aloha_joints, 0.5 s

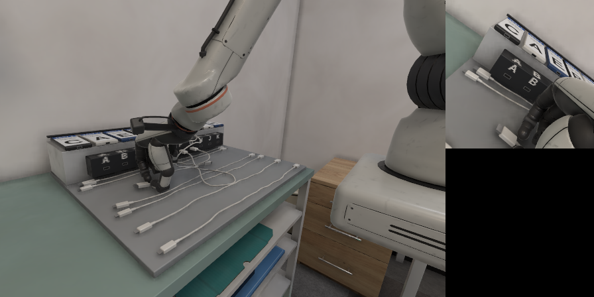R joints -38 29 123 -112 35 130, 573 275 10, 15 -2 -99, 98 -9 15, 2, tips 24 50 153, 25 85 157, 9 61 105, -14 57 94, -30 56 84. Torso joints 508. Base. Camera 123 546 254, 62 -74 -27, -76 -65 5
[-0.667, 0.500, 2.141, -1.959, 0.617, 2.268, 0.01, 0.024, 0.050, 0.153, 0.025, 0.085, 0.157, 0.009, 0.061, 0.105, -0.014, 0.057, 0.094, -0.030, 0.056, 0.084, 0.508, 0.000, 0.000, 0.000]

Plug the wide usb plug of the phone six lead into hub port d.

[-0.667, 0.521, 2.140, -1.992, 0.624, 2.301, 0.00, 0.024, 0.053, 0.155, 0.026, 0.080, 0.157, 0.009, 0.061, 0.105, -0.014, 0.057, 0.094, -0.030, 0.056, 0.084, 0.507, 0.000, 0.000, 0.000]
